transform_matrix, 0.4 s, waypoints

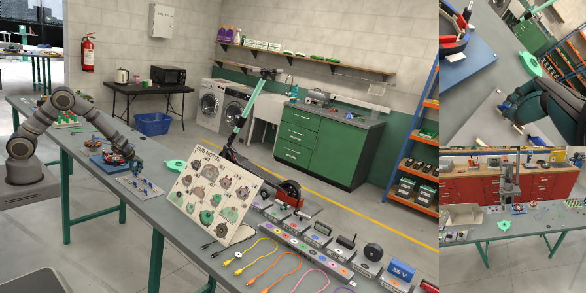R 534 -128 32, 0 0 -100, 100 1 0, 0, tips 13 32 104, 20 44 105, 5 45 105. Base. Camera -276 -1400 773, 70 62 -34, 69 -70 15
matrix: -0.013 1.000 -0.004 0.534 1.000 0.013 -0.001 -0.128 -0.001 -0.004 -1.000 0.032; gripper: 0.000; thumb: 0.013 0.032 0.104; index: 0.020 0.044 0.105; middle: 0.005 0.045 0.105
base: 0.000 0.000 0.000

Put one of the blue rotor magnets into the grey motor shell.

matrix: -0.013 1.000 -0.004 0.534 1.000 0.013 -0.001 -0.128 -0.001 -0.004 -1.000 0.039; thumb: 0.015 0.050 0.096; index: 0.017 0.034 0.101; middle: 0.005 0.037 0.100
